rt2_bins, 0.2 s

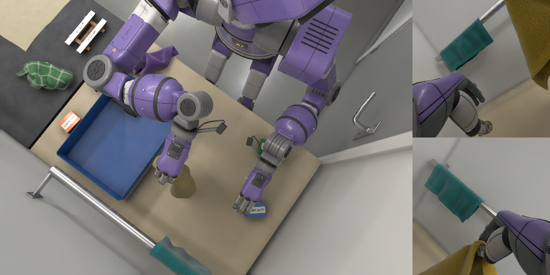R 502 5 338, 38 -5 -92, 92 4 38, 0, tips 13 45 122, 19 59 126, 3 58 126, -12 51 122. L 477 221 133, 54 -2 -84, -84 3 -54, 40, tips 15 -19 124, 21 -74 126, 4 -75 125, -12 -74 121. Base. Camera 498 108 1302, -13 -7 -99, -44 90 0

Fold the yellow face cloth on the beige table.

0 128 128 128 128 128 128 255 128 128 128 128 128 128 128 128 128 128 128 128 128 128 128 128 128 128 148 128 128 128 128 128 128 128 128 128 128 128 128 128 128 128
